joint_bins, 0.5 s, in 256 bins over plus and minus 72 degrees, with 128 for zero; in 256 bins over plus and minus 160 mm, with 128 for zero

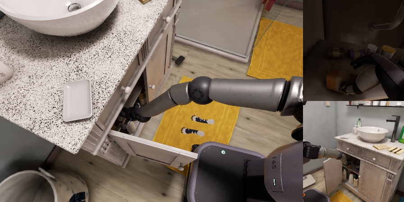R joints 68 12 40 39 4 23 5, 672 -128 43, 45 43 -79, 76 -65 8, 51, tips 12 7 105, 20 71 105, 5 71 105, -8 34 55. Torso joints 533. Camera 400 91 881, 12 -39 -91, -97 -25 -2

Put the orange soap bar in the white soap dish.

127 127 128 124 129 126 128 246 128 117 128 128 139 128 128 139 128 128 128 128 128
